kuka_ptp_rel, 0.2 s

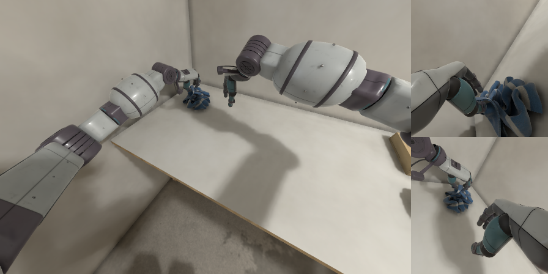R joints 118 31 -82 97 54 -70 54, 850 8 159, 7 2 -100, 96 26 8, 52, tips 21 22 153, 30 94 155, 6 94 155. L joints 92 35 -48 73 55 -38 -21, 1043 233 105, 55 5 -83, -66 63 -40, 27, tips 21 -33 153, 30 -80 155, 6 -80 155. Torso joints 349. Base. Head 10 45. Camera 241 14 501, 70 12 -71, 17 -98 0

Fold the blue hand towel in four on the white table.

R: GRIP(51.6)
L: PTP_REL {A1 -0.01, A2 0.02, A3 0.01, A4 0.05, A5 -0.02, A6 -0.01, A7 0.03}
L: GRIP(17.3)
L: SET_thumb({thumb_x 0.1, thumb_y -2.8, thumb_z 0.0})
L: SET_index({index_x 0.0, index_y 3.7, index_z 0.0})
L: SET_middle({middle_x 0.0, middle_y 3.7, middle_z 0.0})
